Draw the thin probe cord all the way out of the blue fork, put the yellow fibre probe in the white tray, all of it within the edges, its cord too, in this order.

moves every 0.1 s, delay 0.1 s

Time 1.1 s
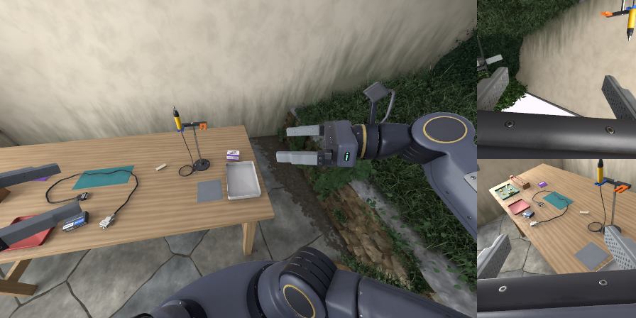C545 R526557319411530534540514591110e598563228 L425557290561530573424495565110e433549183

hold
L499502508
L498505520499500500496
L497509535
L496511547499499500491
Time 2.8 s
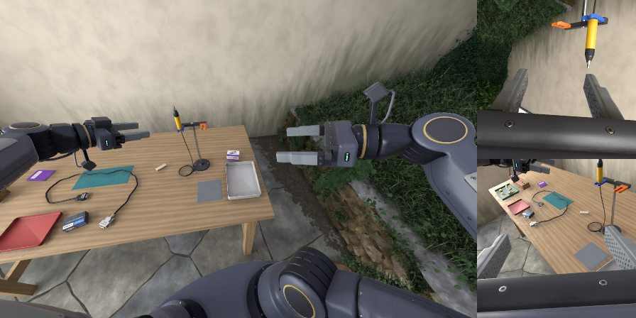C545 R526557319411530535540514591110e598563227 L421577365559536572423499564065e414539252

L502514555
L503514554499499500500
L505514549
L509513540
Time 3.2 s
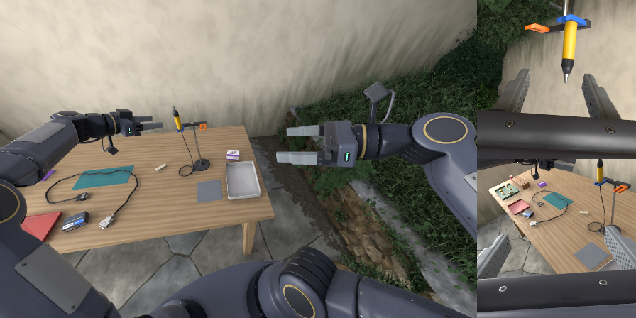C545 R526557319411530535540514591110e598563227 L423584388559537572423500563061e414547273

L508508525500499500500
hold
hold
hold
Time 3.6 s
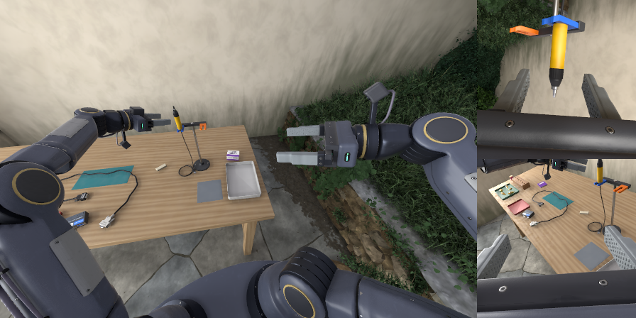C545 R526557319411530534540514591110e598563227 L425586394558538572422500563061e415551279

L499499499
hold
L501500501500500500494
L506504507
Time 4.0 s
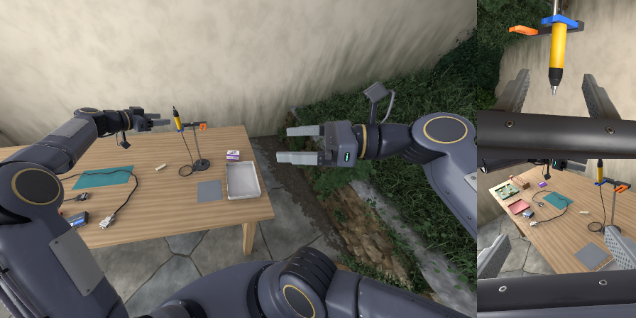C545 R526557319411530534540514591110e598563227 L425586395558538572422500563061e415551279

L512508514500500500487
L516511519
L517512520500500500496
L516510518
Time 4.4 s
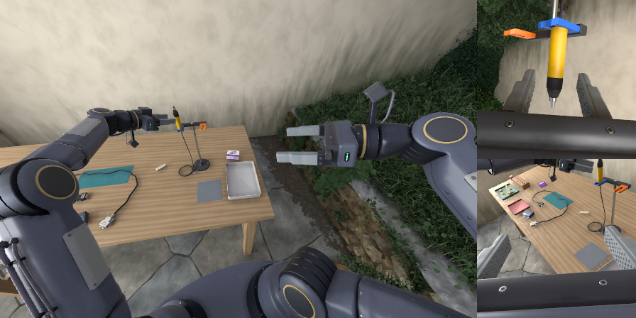C545 R526557319411530534540514591110e598563227 L430590402558538572422500563044e417555285

L512508514501500500460
L507504508501500500460
L502502503500500500470
L500500500
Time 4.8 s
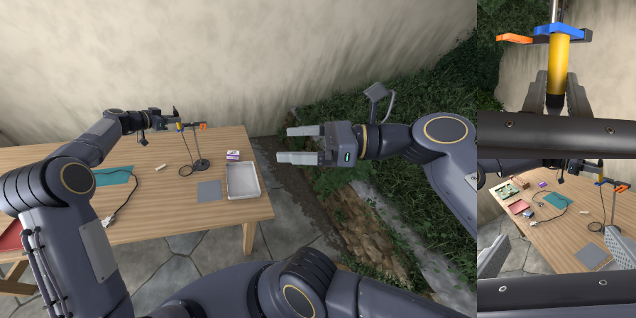C545 R526557319411530534540514591110e598563227 L434593406558537572422500563021e418557289

hold
hold
L500492496
L501485492
L504484480501500501500
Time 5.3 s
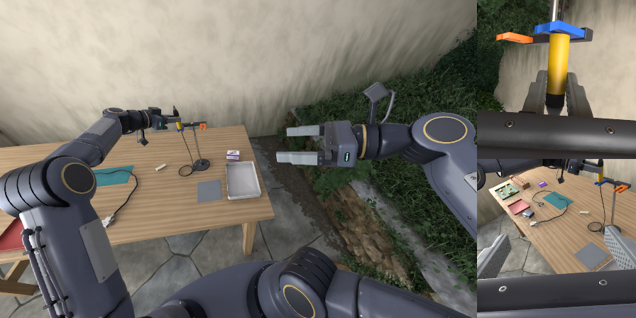C545 R526557319411530534540514591110e598563227 L434590405558538572422500563021e419556287

L506491470501502502500e503478475
L509497466502507506500
L512502468503511511500
L515507471504513513500
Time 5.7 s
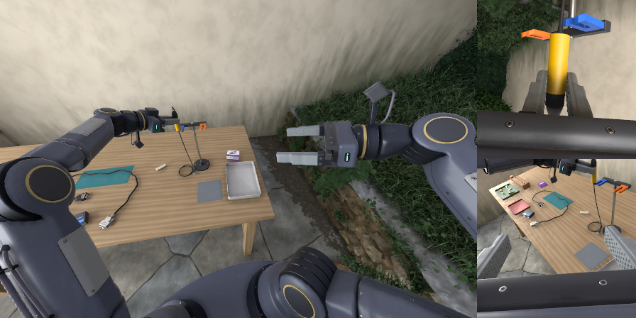C545 R526557319411530534540514591110e598563227 L437589393561541568428492569021e419549279

L517510471504514514500
L517513472504514514500
L519515474504514514500
L520518476504514514500
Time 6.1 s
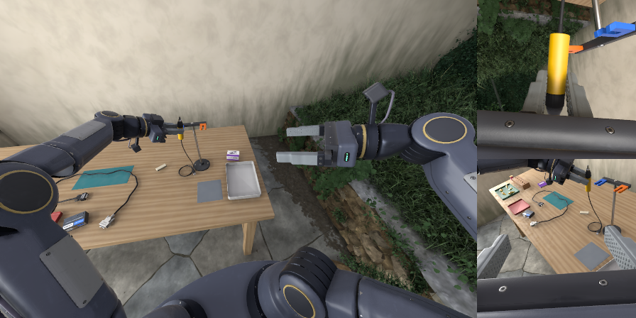C545 R526557319411530534540514591110e598563227 L444594383564549559445475580021e420545273

L520519479504513514500
L522520481504513514500
L524520483504514514500
L524519486503513513500
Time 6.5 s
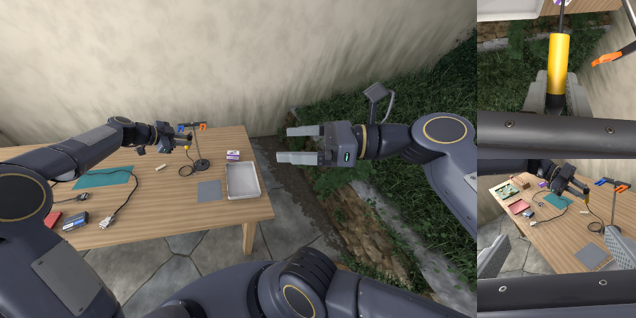C545 R526557319411530534540514591110e598563227 L453603375563559550468461586021e422543272

L524520487503513513500
L525520488504513514500
L525520489504513514500
L526519490504514514500
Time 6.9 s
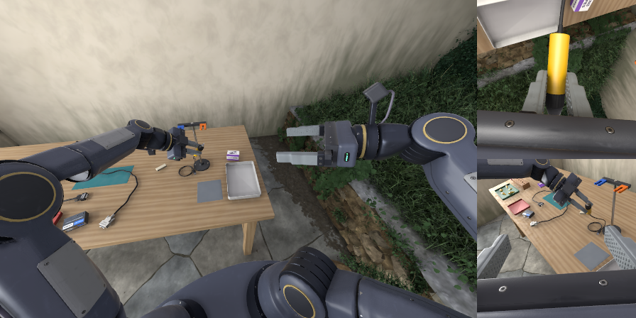C545 R526557319411530534540514591110e598563227 L464611371560568542492453588021e427543273

L524519490504513513500
L524519491504513513500
L524519491504513514500
L524519492504514514500
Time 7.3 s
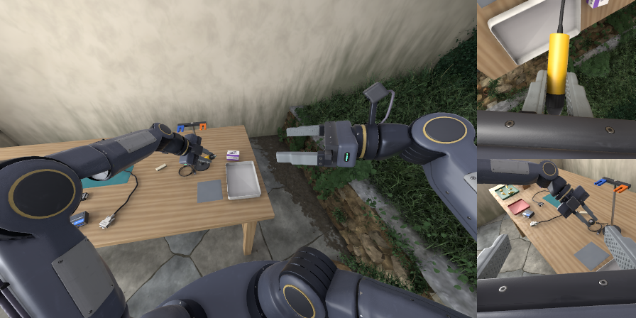C545 R526557319411530534540514591110e598563227 L474619367553577535518449584021e433543275

L523519493504513514500
L523519493504513514500
L522518493504513513500
L521518493504513513500
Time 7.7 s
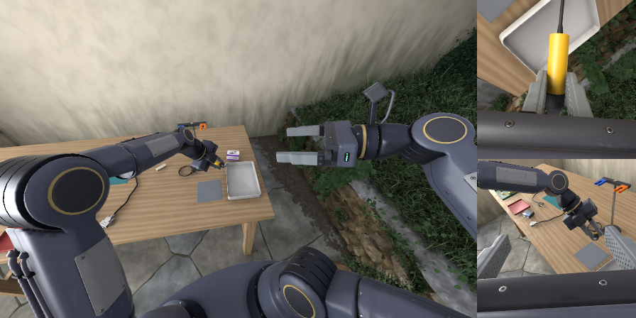C545 R526557319411530534540514591110e598563227 L483627365543585531543450575021e441544278

L521519494505513514500
L521518494505514514500
L520518494504513514500
L519518495504513514500
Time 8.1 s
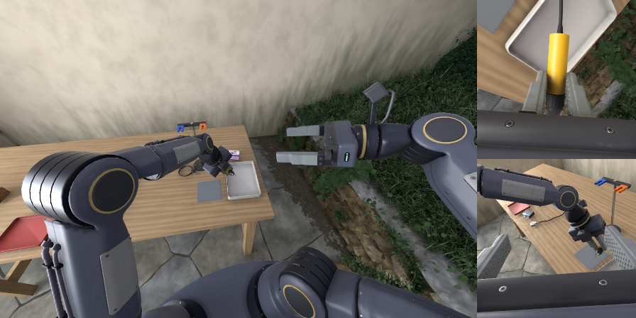C545 R526557319411530534540514591110e598563227 L492635363532590529566457562021e451545281

L519518495504513513500
L518518495504513513500
L518518495504513514500
L518517496505513514500
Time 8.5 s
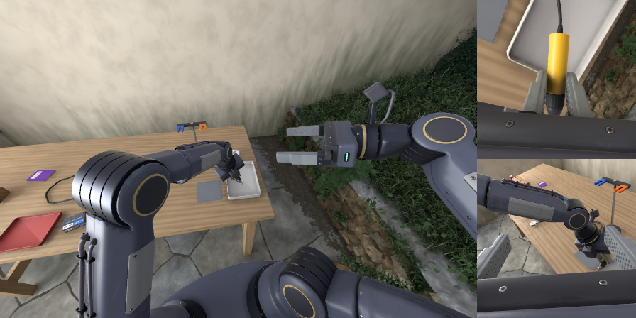C545 R526557319411530534540514591110e598563227 L500643361519594529583469545021e463548282

L517517497505513513500
L517517497504513513500
L517516497504513514500
L516516497504513514500
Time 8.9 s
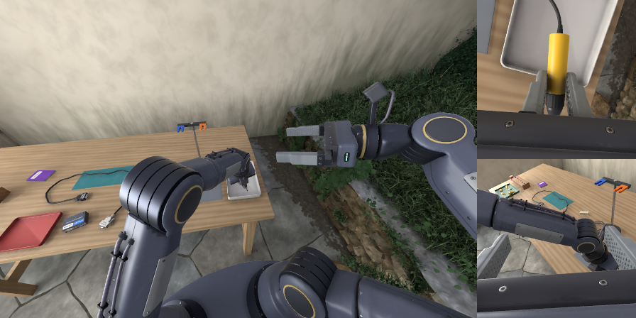C545 R526557319411530534540514591110e598563227 L506650360508594532594482530021e472551282

L516515497504513513500
L513513498504511511500
L510509499503508508500
L505505499502505504500
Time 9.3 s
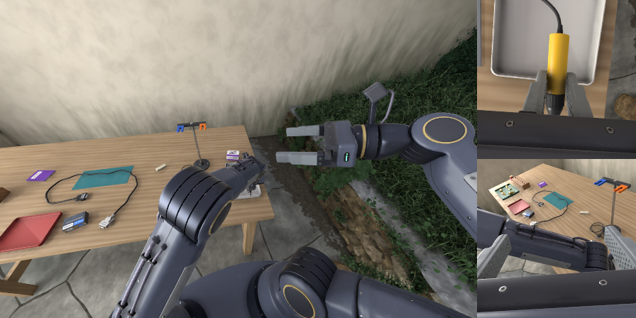C545 R526557319411530534540514591110e597563227 L513656360498593536599498513021e483557281

L501501499
L499499499500500500500
hold
hold
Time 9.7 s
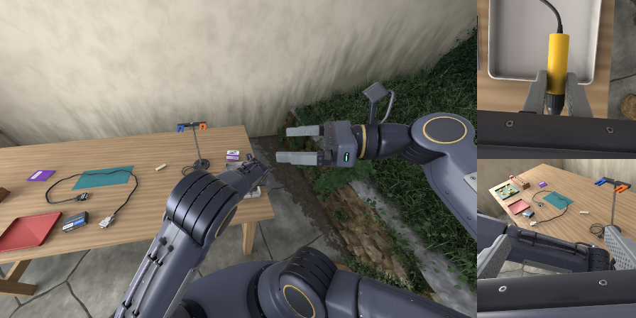C545 R526557319411530534540514591110e597563227 L514657360496593537599500510021e486558281

hold
hold
L499499498
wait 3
L501501508
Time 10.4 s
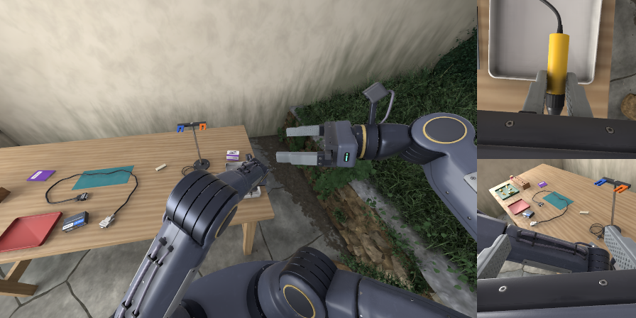C545 R526557319411530534540514591110e597563227 L513657360496593537599500510021e486558280

L503504517
L504510525
L505514529
L505520529
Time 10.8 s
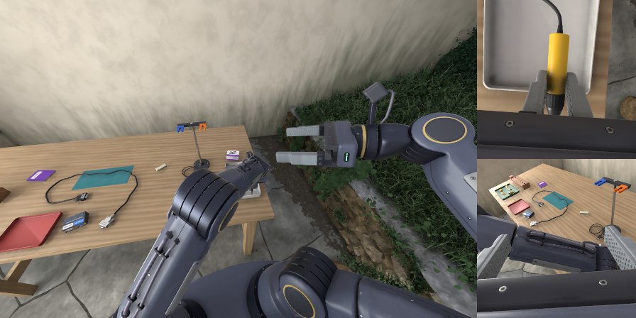C545 R526557319411530534540514591110e597563227 L515660367496593537599500510021e487566288

L505524526
L503526519
L502527512
L501521505
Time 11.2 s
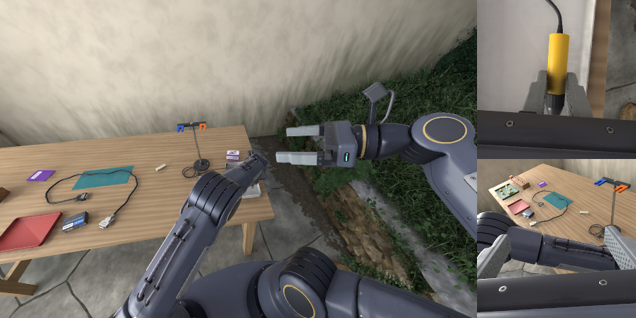C545 R526557319411530534540514591110e597563227 L517669376496593537599500510021e488575294

L500514502501500500511
L499507500
hold
hold
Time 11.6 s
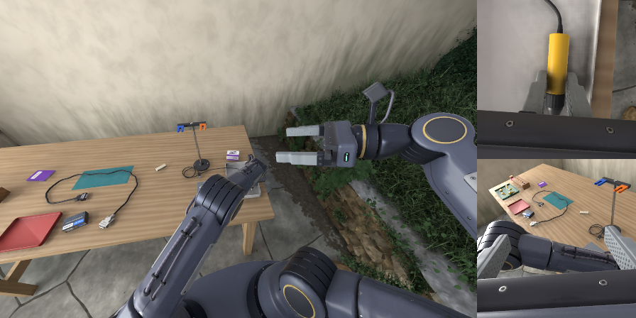C545 R526557319411530534540514591110e597563227 L517676378496593537599500510021e489580296

hold
hold
hold
hold
L500487499
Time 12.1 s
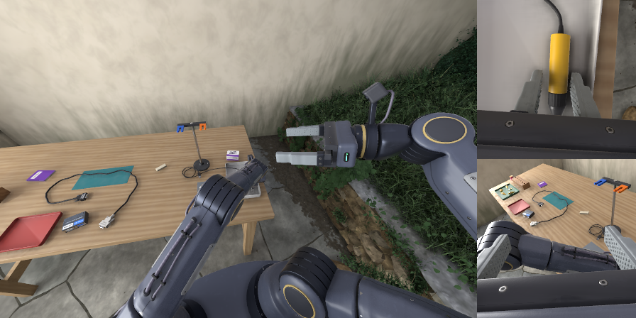C545 R526557319411530534540514591110e597563227 L517676378496593538599500510032e489580296

L499474499500499500500
L493460500500497500500
L484457502499494500500
L467466505499490499500
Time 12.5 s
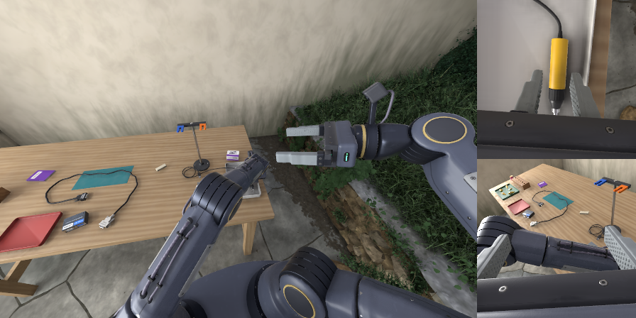C545 R526557319411530534540514591110e597563227 L515665378495593537599500513032e487573294

L452483508499487499503
L444496509499486499500
L444498509499487499508
L443499508499487500500
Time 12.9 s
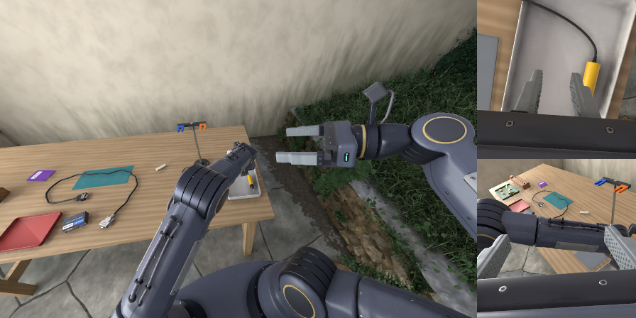C545 R526557319411530534540514591110e598563227 L497658382490593534595499530032e478568296

L443499508499487500508
L443500508499486500500
L444499508499486499500
L443499509499487499500
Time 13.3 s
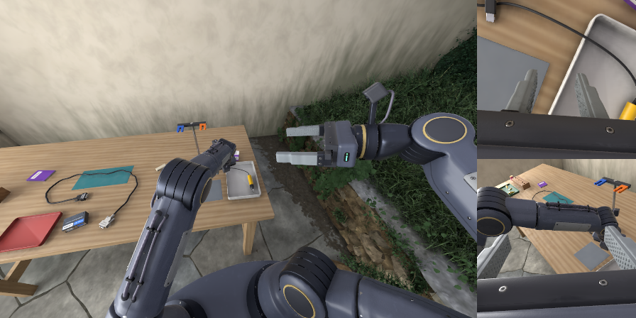C545 R526557319411530534540514591110e598563227 L474658386484594530588499548043e469568299

L443500509499487499500
L444503508499487500500
L443507508499486500500
L445514508499486500500
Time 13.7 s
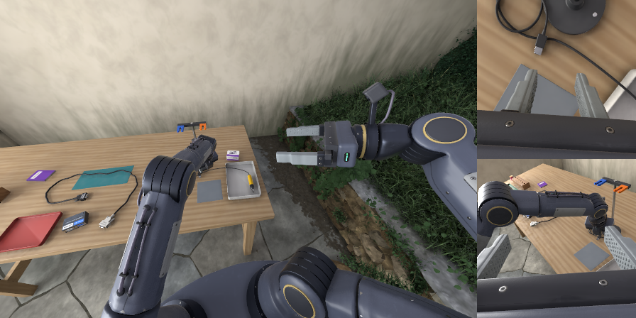C545 R526557319411530534540514591110e598563227 L451659390480595525577499563043e459572304

L449519507499487500500
L457519506499489500500
L466516504500491499500
L482509502500495499500
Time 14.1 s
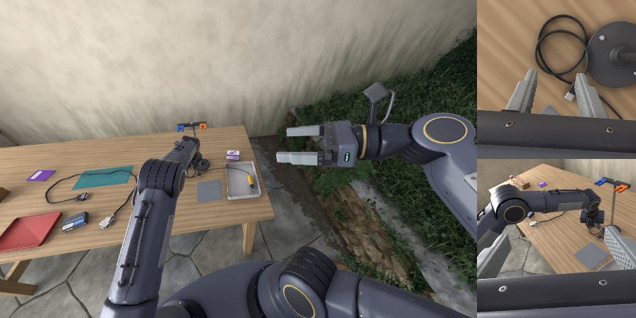C545 R526557319411530534540514591110e598563227 L432667393476595520565500576043e451580310

L493503500
hold
hold
L496505498500500500493
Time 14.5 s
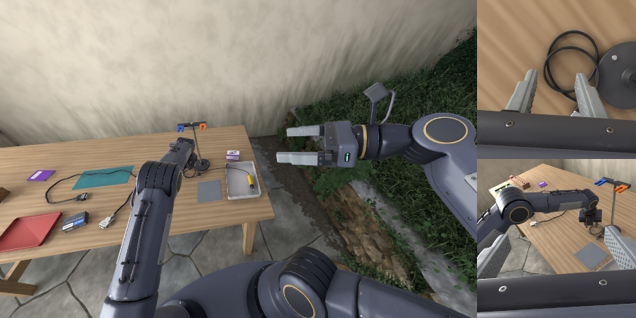C545 R526557319411530534540514591110e598563227 L428668393477595519563500578043e450581311

L492511497500500500485
L490518496
L492520496
L495517497
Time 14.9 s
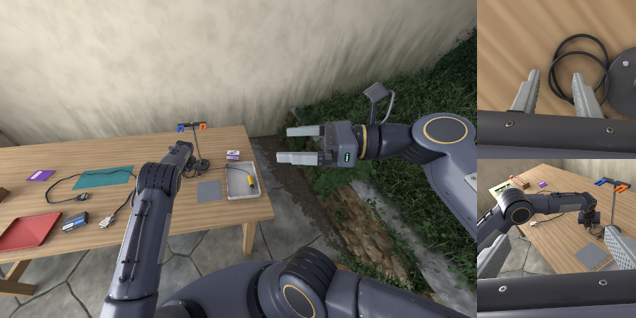C545 R526557319411530534540514591110e598563227 L425675393476595519563500578028e449584312

L497512498
L499506499
hold
hold
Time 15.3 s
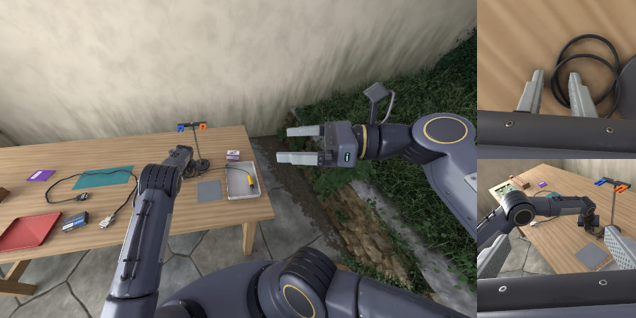C545 R526557319411530534540514591110e598563227 L425678392476595519563500578028e448586313

L500501499
L500502499500500500471
hold
hold
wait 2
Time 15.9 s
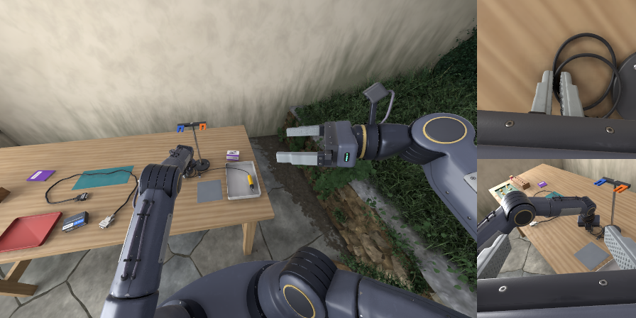C545 R526557319411530534540514591110e598563227 L425678393477595519563500578003e448586313

hold
L498501497
L499492495
L501481492e507484493
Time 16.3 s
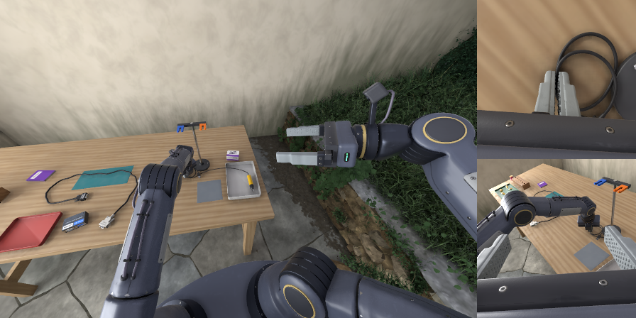C545 R526557319411530534540514591110e598563227 L425678392477595519563500578003e448585312

L507467490501498499500
L512459488501495498500
L519455487502491498500
L526456487503489497500
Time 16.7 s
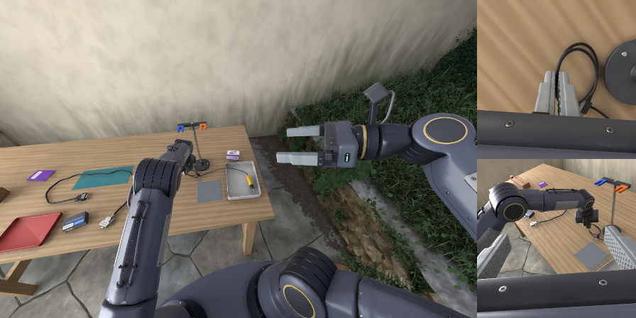C545 R526557319411530534540514591110e598564227 L429665389477595519559498580003e451576308

R499499499 L535458488503488496500
L539461489503487496500
L540462489503487497500
L541462489504487496500
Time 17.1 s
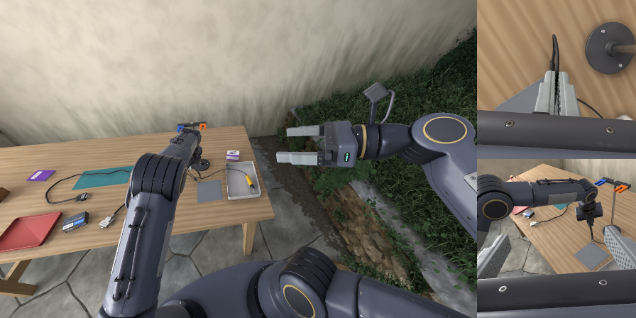C545 R526557319411530534540514591110e598563227 L445647384479596520542491590003e462564298

L540463489504488496500
L541463489503488496500
L544464491503487496500
L546468493503487496500
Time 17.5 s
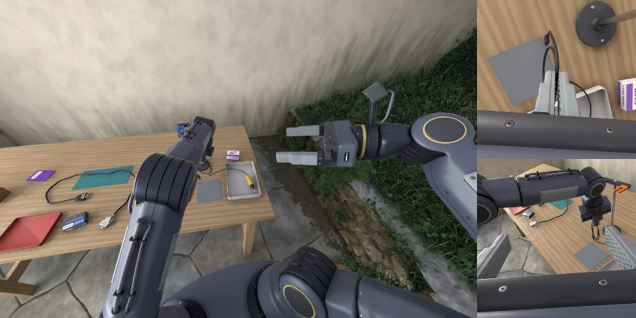C545 R526557319411530534540514591110e598563227 L462632380480596521525484596003e469558291

L549476496503487496500
L551484500503488497500
L554493505504488496500
L553499509504488496500
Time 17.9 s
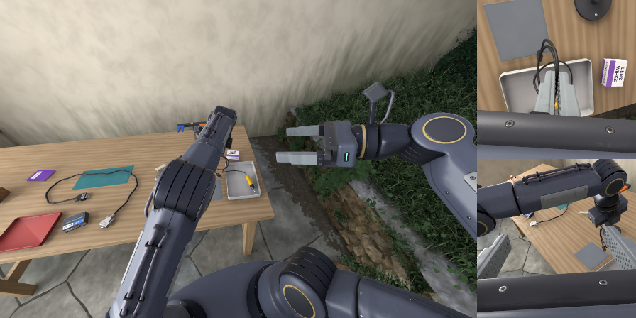C545 R526557319411530534540514591110e598563227 L484625380481596522506479598003e479563291

L547503509503489496500
L541503508503491497500
L530503506502493498500
L520502503502495498500
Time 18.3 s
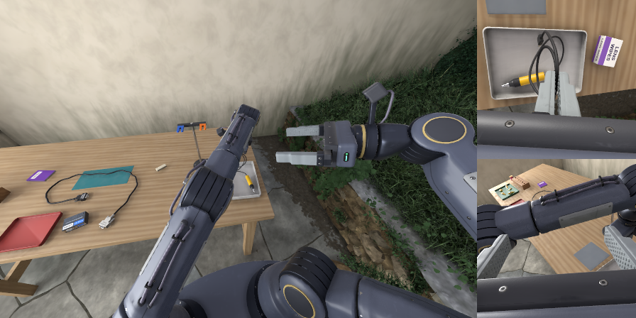C545 R526557319411530534540514591110e597563227 L501626383482596523492475597003e484575296

L510501501
hold
hold
L499499499
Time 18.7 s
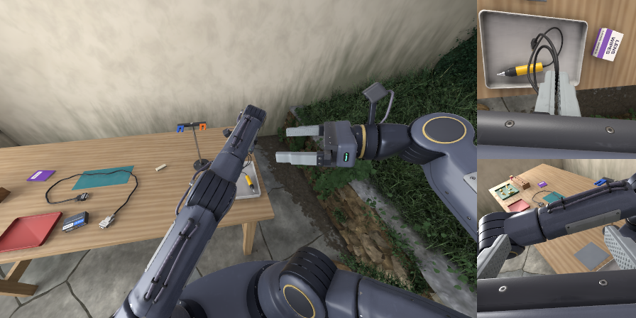C545 R525557319411530534540514591110e597563227 L504626384483596524490475596003e485577297

hold
hold
hold
hold
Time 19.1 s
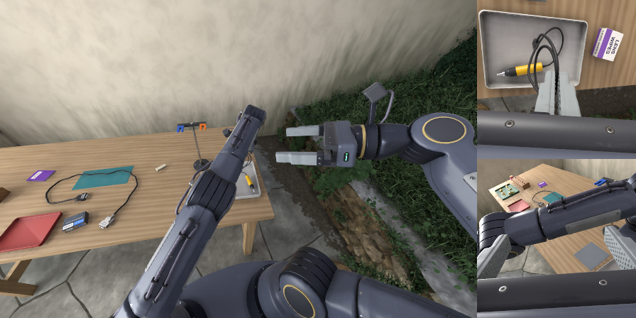C545 R526557319411530534540514591110e597563227 L504626384483596524490475596003e485577298

hold
L499510499501498499500
L499522499501495499500
L499536499502493498500
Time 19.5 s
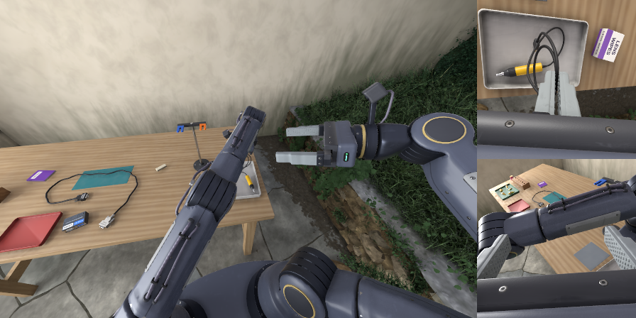C545 R526557319411530534540514591110e597563227 L504631384483596524487474596003e486577297

L500544498503491497500
L499549494503490496500
L498548490503490497500
L497545482502494498500
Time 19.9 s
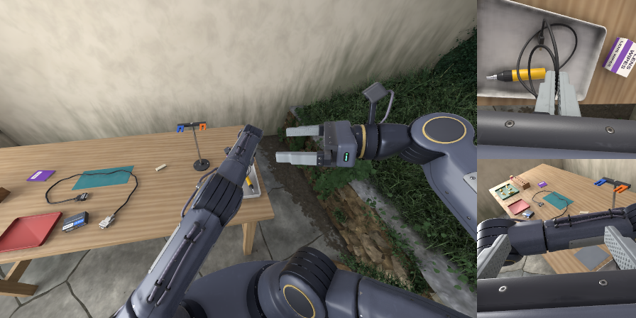C545 R525557319411530534540514591110e597563227 L503650383484596525473472592003e490578295

L495543476501497499500e516497485
L495534473e514495484
L495530474e511496487
L497525478
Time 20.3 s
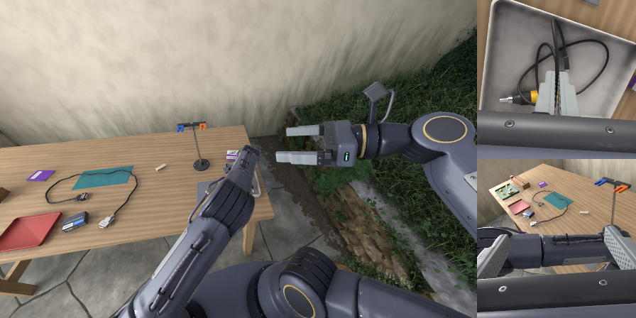C545 R525557319411530534540514591110e597563227 L502665373484595525470471591003e495576289

L497524482
L498521488
L498517492
L499510495
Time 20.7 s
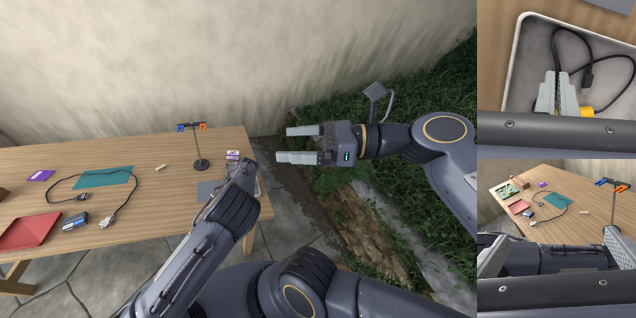C545 R525557319411530534540514591110e597563227 L501674368484595525470471591003e497577288

hold
hold
hold
hold
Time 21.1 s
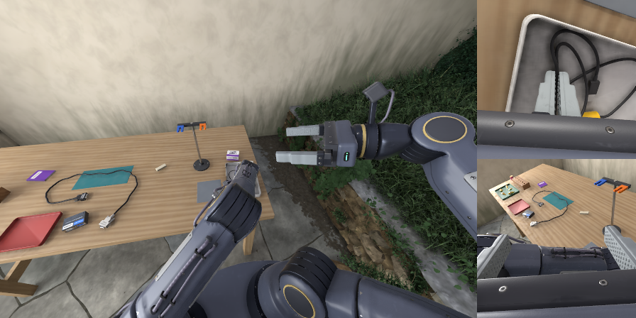C545 R525557319411530534540514591110e597563227 L501675367484595525470471591003e498577288

L499499500500500500512
hold
hold
hold
hold
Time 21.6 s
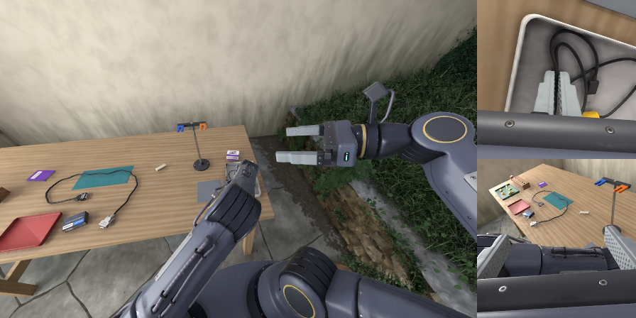C545 R525557319411530534540514591110e597563227 L501675367484595525470471591015e498577288

hold
L499496499
L499485499
L500474499501502499500
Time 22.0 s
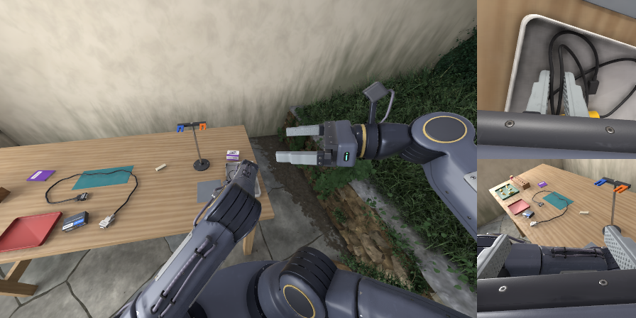C545 R525557319411530534540514591110e597563227 L501674367484595525470471591015e497576287

L502468499501509498500
L503467499502515497532
L503465499502517496500
L504463498502518495540
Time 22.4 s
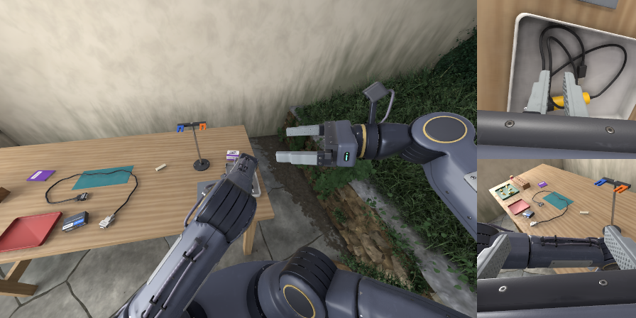C545 R525557319411530534540514591110e597563227 L502661367490595529483470594016e491565284

L504464498502518495540
L505463497502518495540
L506465497502517495540
L506467497502517496540
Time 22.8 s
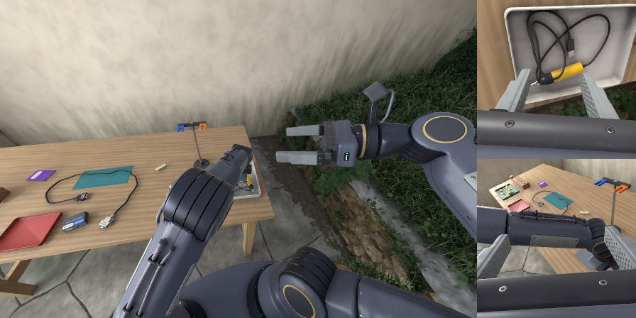C545 R526557319411530534540514591110e597563227 L504647367505595532504468595072e480554281

L505474497501514497530
L503481497501509497500
L502490498500504498500
hold
